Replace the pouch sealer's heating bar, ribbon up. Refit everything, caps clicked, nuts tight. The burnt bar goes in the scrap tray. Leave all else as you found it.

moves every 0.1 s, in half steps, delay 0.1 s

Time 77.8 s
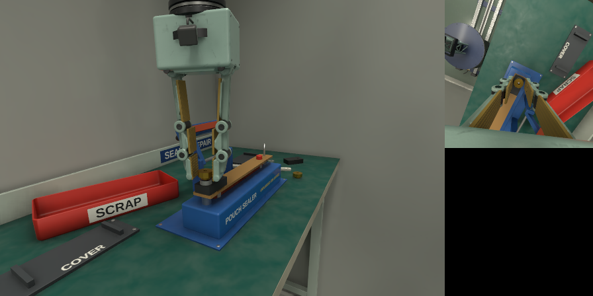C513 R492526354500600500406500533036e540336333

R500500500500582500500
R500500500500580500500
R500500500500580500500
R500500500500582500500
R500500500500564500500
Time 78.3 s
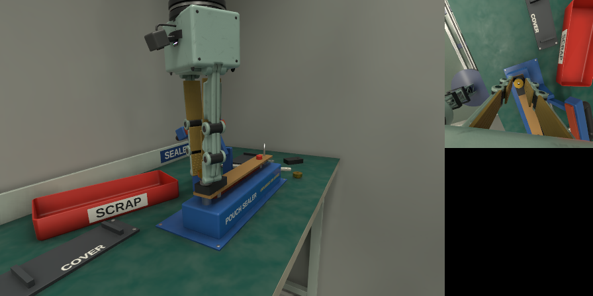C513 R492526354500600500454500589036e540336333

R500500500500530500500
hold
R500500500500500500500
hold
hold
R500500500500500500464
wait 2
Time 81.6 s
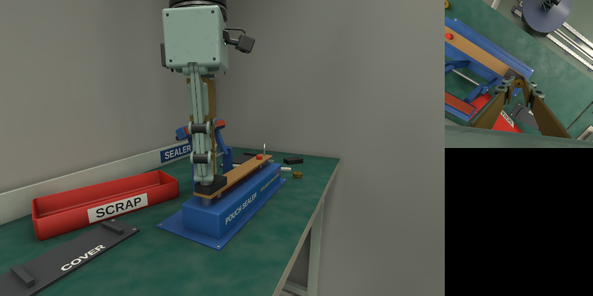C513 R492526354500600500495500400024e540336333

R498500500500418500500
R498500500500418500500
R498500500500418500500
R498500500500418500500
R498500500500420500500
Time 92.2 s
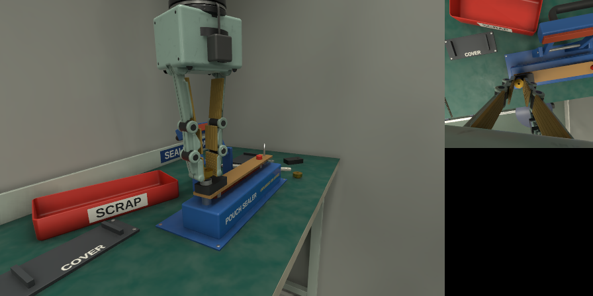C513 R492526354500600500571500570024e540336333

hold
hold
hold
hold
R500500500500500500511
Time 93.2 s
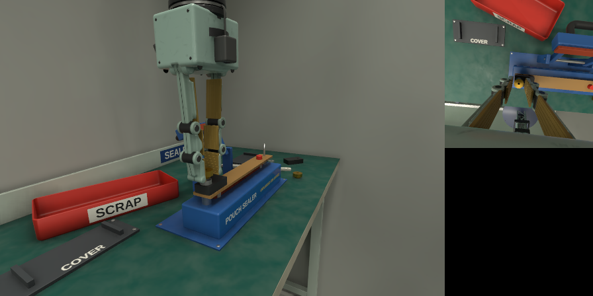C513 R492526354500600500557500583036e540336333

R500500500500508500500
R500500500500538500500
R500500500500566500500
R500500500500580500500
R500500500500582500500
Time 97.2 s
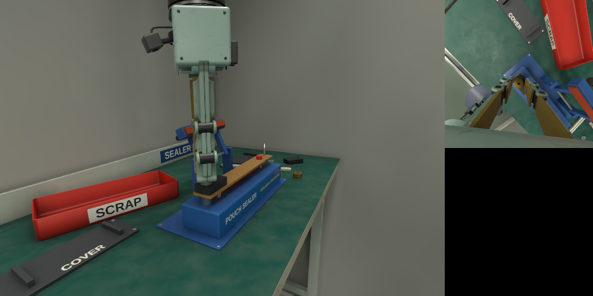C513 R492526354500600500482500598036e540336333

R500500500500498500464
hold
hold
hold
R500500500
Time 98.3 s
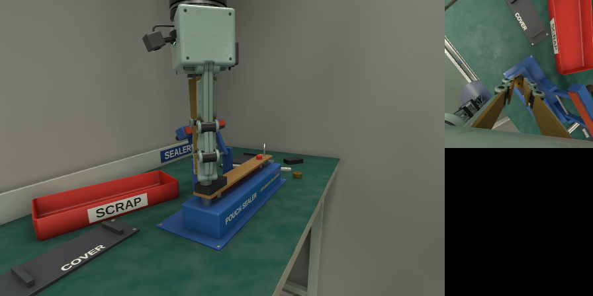C513 R492526354499600500465500593024e540336333

R500498500500420500500
R500498500500420500500
R500498500500420500500
R500498502500418500500
R500498502502418500500
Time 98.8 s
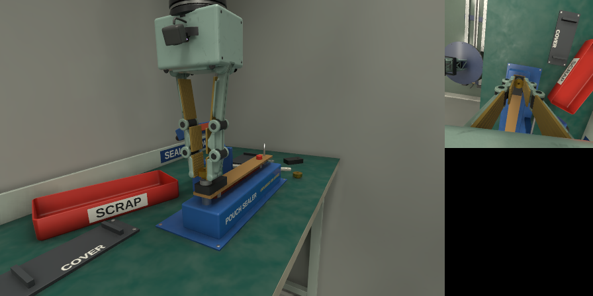C513 R492526354500600499410500544024e540336333

R500498500500416500500
R498498500500416500500
R498498502500416500500
R498498502500416500500
R498498502500416502500
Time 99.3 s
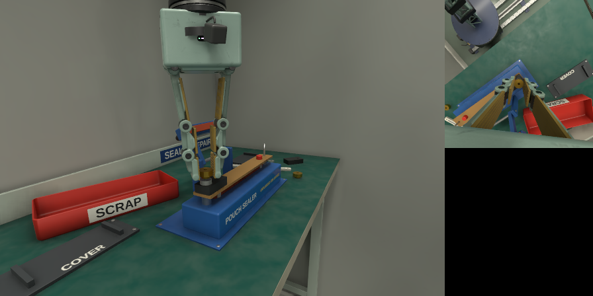C513 R492526354501600499405500468024e540336333

R498498500502416502500
R498498500500416502500
R498498500500416502500
R498498500500416500500
R498498500500416500500
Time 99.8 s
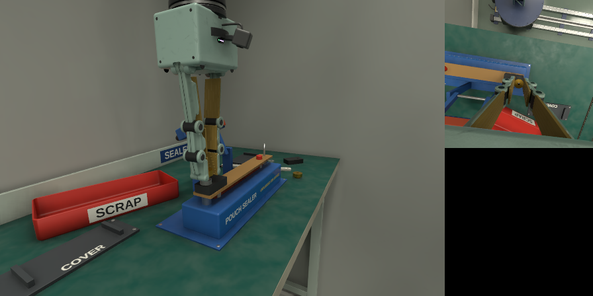C513 R492526354501600500455500411024e540336333

R498496500500416502500
R498496500500416502500
R498496500500416502500
R498496500500416502500
R498496500500416500500
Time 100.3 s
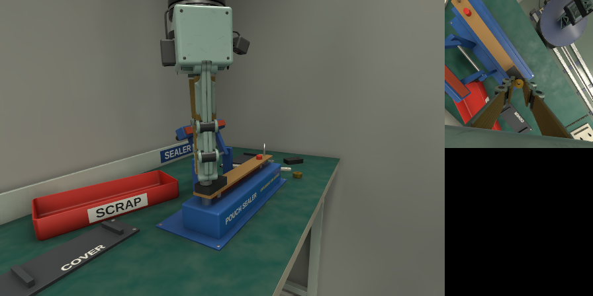C513 R492526354501600500531500405024e540336333

R498496500500418500500
R498496500500416500500
R498496500500416500500
R498496498500416500500
R498496498498418500500
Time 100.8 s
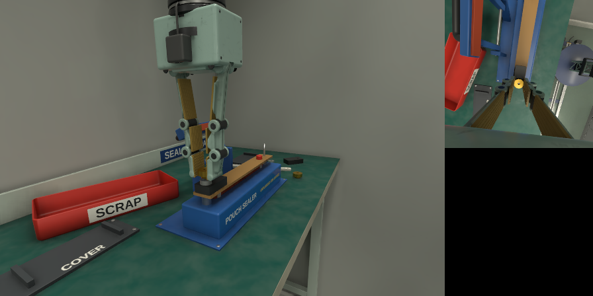C513 R492526354500600500589500455024e540336333

R498496498498418500500
R500496500500420500500
R500496500500420500500
R500500500500420500500
R500500500500420500500
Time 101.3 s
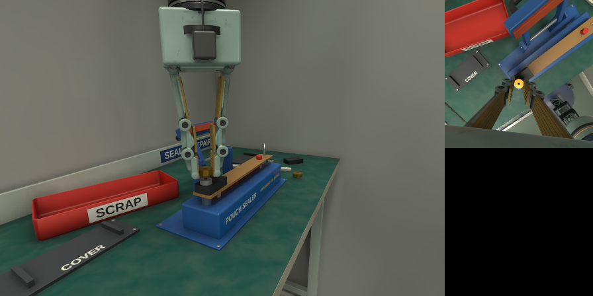C513 R492525354500600500596500529024e540335333

R500500498500420500500
R500498498500438500500
R500500500500470500500
hold
hold
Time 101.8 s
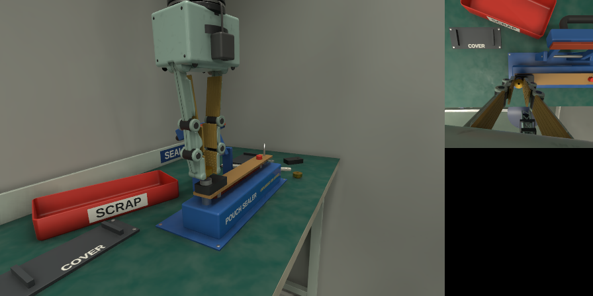C513 R492525354500600500564499577024e540335333

R500500500500500500500
hold
hold
R500482500
R499466496500502500500
R487456480500510502500
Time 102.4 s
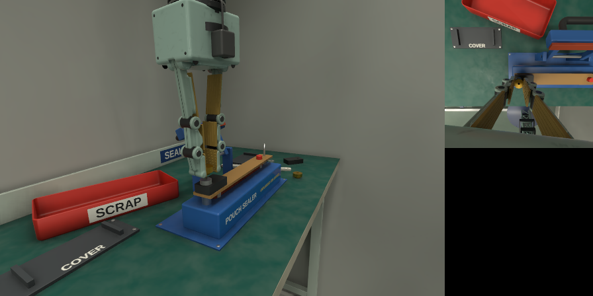C513 R492523354500600500564500577024e541335332

R477464463500518500500
R464492444500526498500
R459528435498532500500
R459564439498532500500
R467582448498528502500
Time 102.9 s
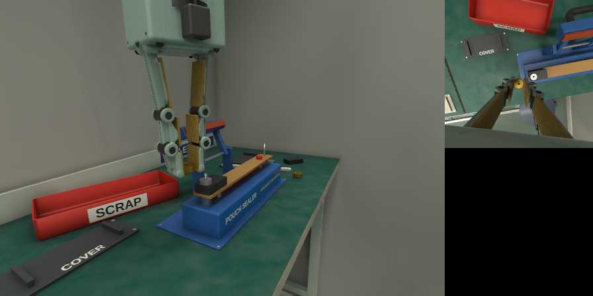C513 R484522342501600501579499561024e540333324

R475598463498520502500
R485602476498512502500
R492592487499506504500
R497578494
R502554500
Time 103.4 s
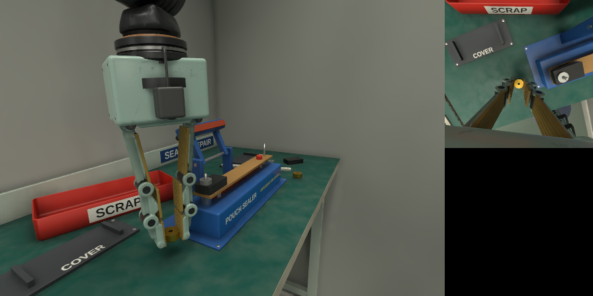C513 R479546334501600501587499550024e521350322

R502536502
R502516502
hold
R500500500
hold
hold
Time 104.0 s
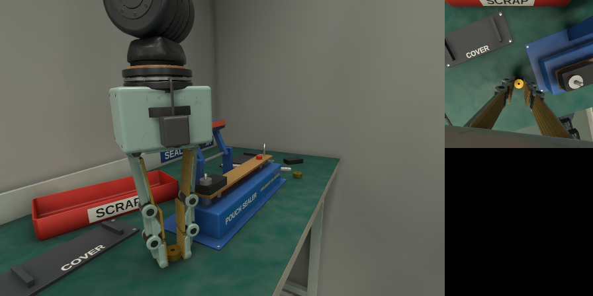C513 R479552334500600500587500550024e515356324

hold
R500500500500500500517
hold
hold
hold
R500490500
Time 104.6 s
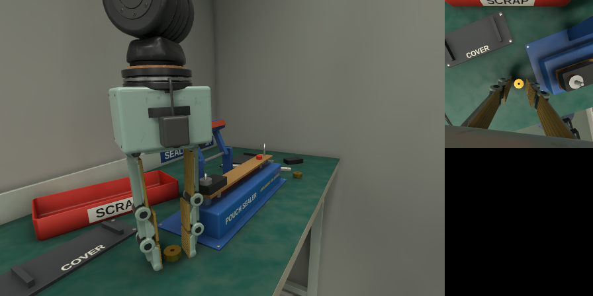C513 R479553334500600500587500550042e515356324

R500472500
R500446502
R500422502500502500500
R505404505500504498500
R508396513500506498500
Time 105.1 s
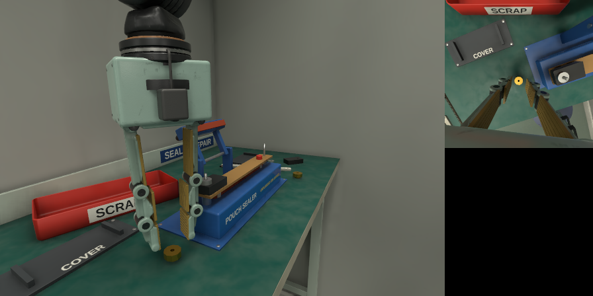C513 R479542334499600501587500549042e522348322

R516400526500512498494
R526412541498522498500
R536438554498528498500
R541476567500534498500
R539514565500534498500
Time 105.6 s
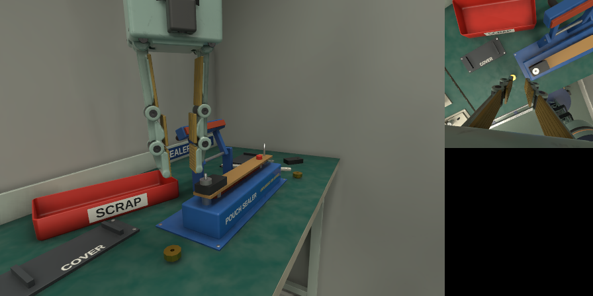C513 R485518343499600500593501536036e542331323

R532548554500528498500
R523560535502518498500
R510548515
R502528502
R500512500
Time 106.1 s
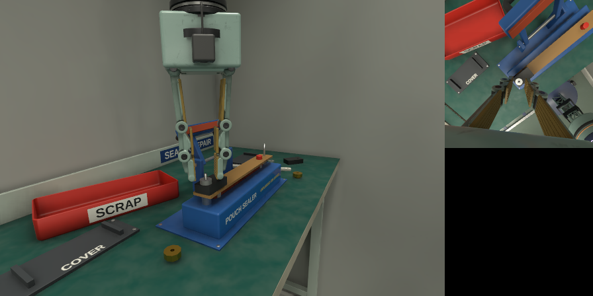C513 R492527354500600499599500516036e539336334

hold
hold
hold
hold
R500500498500500500464
hold
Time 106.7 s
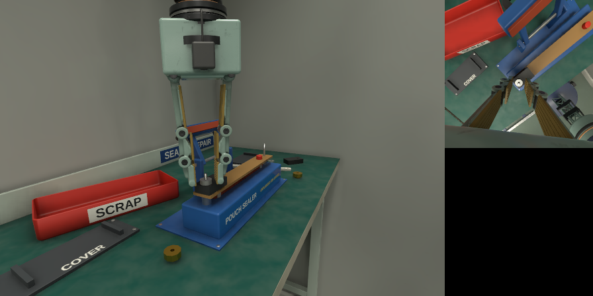C513 R492529354500600500599500516036e538337334

R500500500
hold
hold
hold
hold
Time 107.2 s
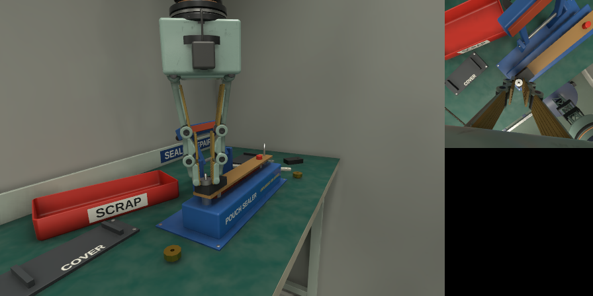C513 R492529354500600500599500516021e538337334

hold
R500492500
R500478500
R498460500
R496448501500502500500
R484454502500506500500
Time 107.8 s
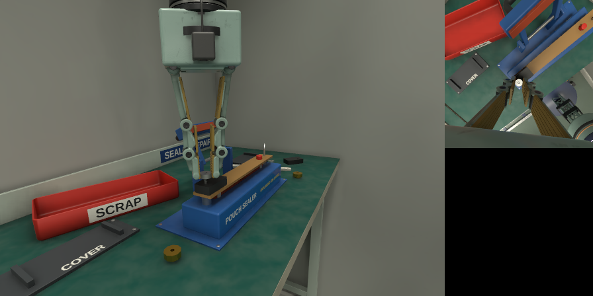C513 R492524354500600500599500516020e541334333

R464476505500512500500
R444512506500516498500
R432548503500522498500
R430570491500524502500
R436574472501524504500
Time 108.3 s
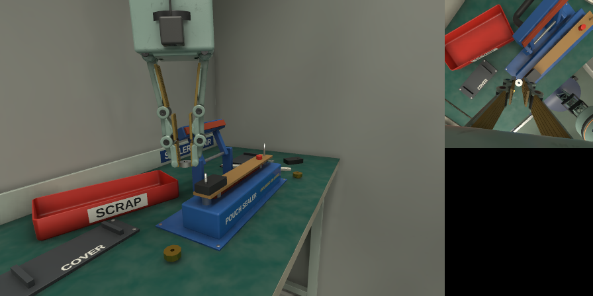C513 R482522355502600500600498504020e537337332

R446576459503522506500
R454582456503520504500
R467582464501516504500
R481574478499510504500
R492558489
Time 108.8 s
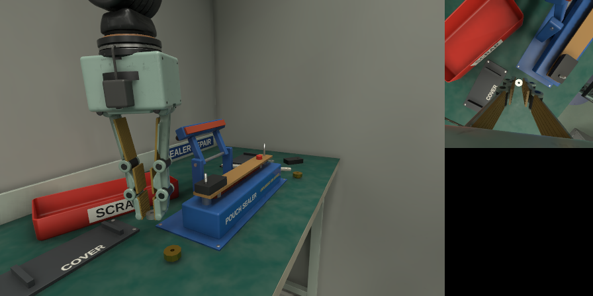C513 R468543346502600501599498484020e518354329

R499540496
R502522500
hold
hold
hold
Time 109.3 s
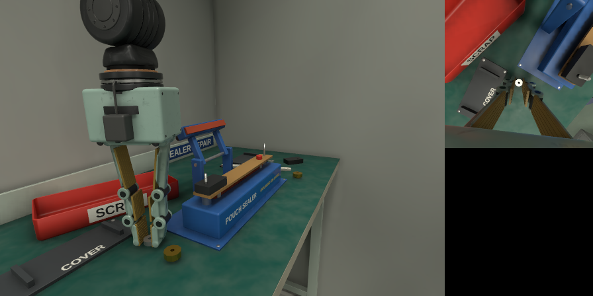C513 R467552345500600500598500483020e513360330

R500500498500500500515
hold
R500500500
hold
R500490500
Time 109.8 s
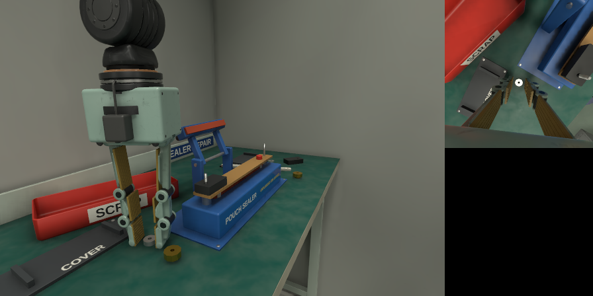C513 R467552345500600500598500483036e513360330

R500470500
R509444495500504500500
R526422484500508500500
R547414475500514500512
R565422475500522498500
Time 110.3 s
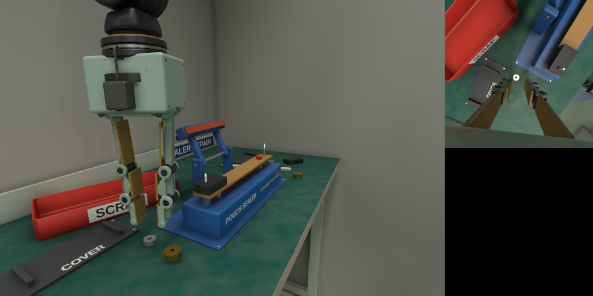C513 R471539343499600500598501479036e520351327

R574436498500528498500
R573442532500530498500
R567454563497528496500
R559472579497526494500
R546502572499522496500
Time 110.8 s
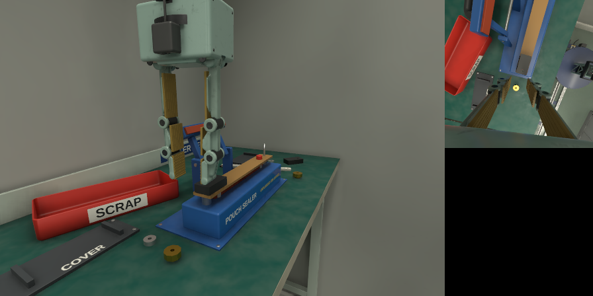C513 R489523349498600500589502455048e539335328

R531534548499516496500
R513550524
R503546510
R502526502
R500512500
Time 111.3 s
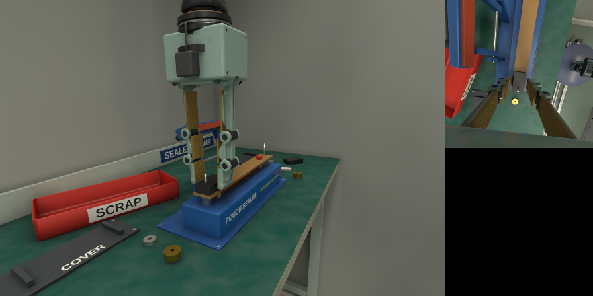C513 R495532358500600499585499447048e538339338

hold
hold
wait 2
R500500500500500500460
R500500500500500500460
R500500500500500500460
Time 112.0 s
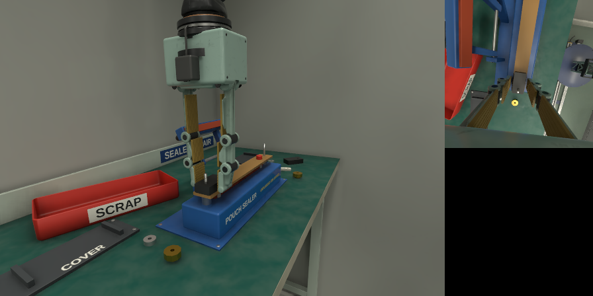C513 R494532358500600500585500447048e537340338

R500500500500500500460
R500500500500502500466
hold
R500490500
R500476500
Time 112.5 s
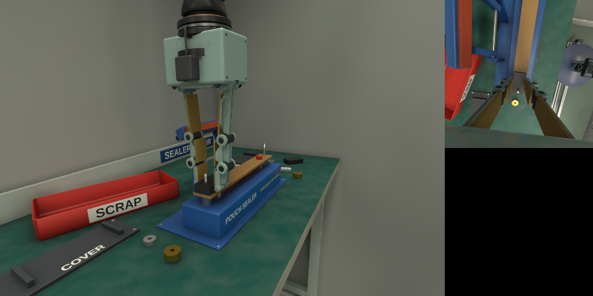C513 R494532358500600500584500446033e537340338

R500460500
R500452500
R499444494
R500432486
R499446462
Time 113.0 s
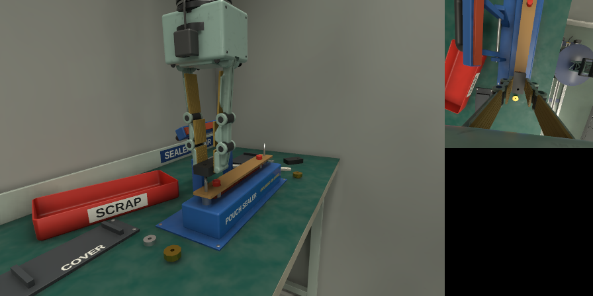C513 R494522358500600500584500446033e544333334

R499478432
R494518412
R495544406
R496562412498498500500
R497574422
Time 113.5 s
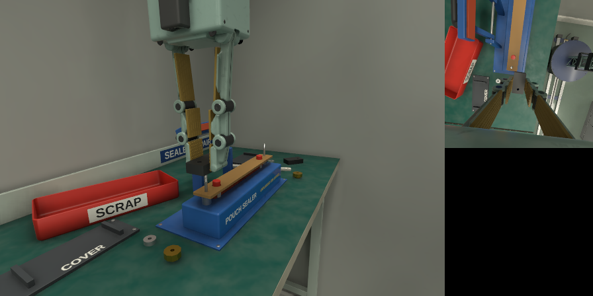C513 R494519340501600501584500446033e544329322

R499584436
R497592450
R499592464
R499586480
R501566492
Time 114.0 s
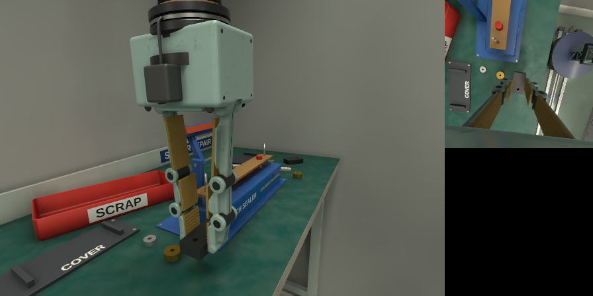C513 R493541324501600501585500447033e525344316

R500544498
R502524500
hold
hold
hold
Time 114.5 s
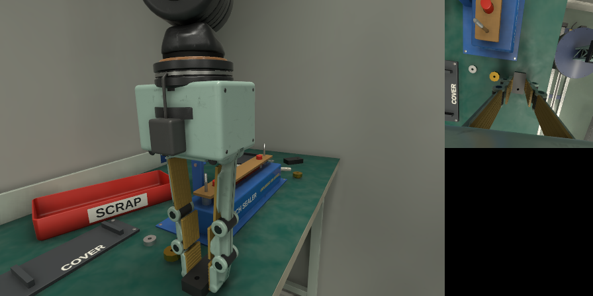C513 R493552323500600500585500447033e517352317

hold
hold
R500500500500500500515
hold
hold
hold
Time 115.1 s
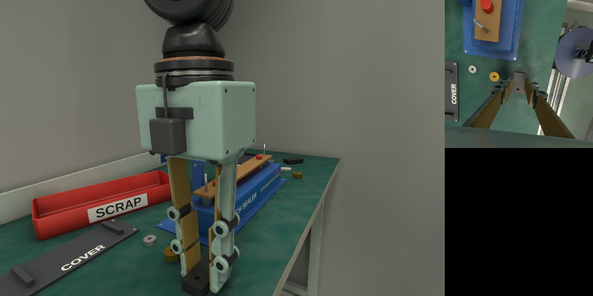C513 R493552323500600500585500447042e517352317

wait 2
R500498500
R500482500
R503462504
R517438518
R531428536500500500506
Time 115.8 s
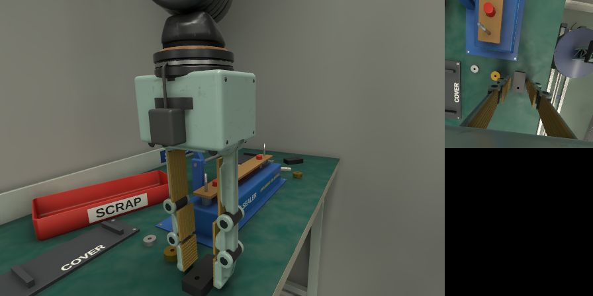C513 R493548323500600500585500447048e520349317

R550436556
R560454571
R564470582
R563474588
R549476596
